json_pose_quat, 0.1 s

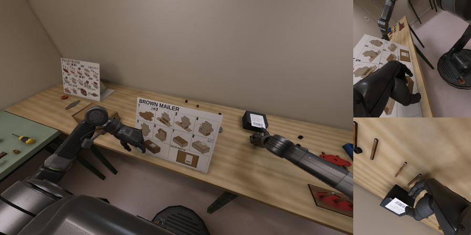R 614 -296 82, 99 -2 -11, -11 -1 -99, 29, tips 15 25 124, 23 69 125, 6 69 125, -10 40 66, -21 39 60. L 278 290 123, 0 0 -100, -17 98 0, 34, tips 15 -13 124, 15 -80 125, 6 -43 74, -10 -40 66, -22 -39 60. Base. Head 18 44. Camera 70 26 612, 68 22 -70, 31 -95 0
{"right": {"position": [0.614, -0.296, 0.082], "rotation": [0.465, -0.522, 0.530, -0.480], "gripper": 0.029, "thumb": [0.015, 0.025, 0.124], "index": [0.023, 0.069, 0.125], "middle": [0.006, 0.069, 0.125], "ring": [-0.010, 0.040, 0.066], "little": [-0.021, 0.039, 0.060]}, "left": {"position": [0.278, 0.290, 0.123], "rotation": [0.001, -0.087, 0.996, 0.000], "gripper": 0.034, "thumb": [0.015, -0.013, 0.124], "index": [0.015, -0.080, 0.125], "middle": [0.006, -0.043, 0.074], "ring": [-0.010, -0.040, 0.066], "little": [-0.022, -0.039, 0.060]}, "base": [0.000, 0.000, 0.000], "head": [0.317, 0.775]}

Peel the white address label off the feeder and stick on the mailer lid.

{"right": {"position": [0.621, -0.296, 0.080], "rotation": [0.465, -0.521, 0.532, -0.479], "index": [0.024, 0.068, 0.125], "middle": [0.006, 0.068, 0.125]}, "left": {"gripper": 0.033, "thumb": [0.015, -0.013, 0.125], "ring": [-0.010, -0.040, 0.067], "little": [-0.021, -0.040, 0.059]}}
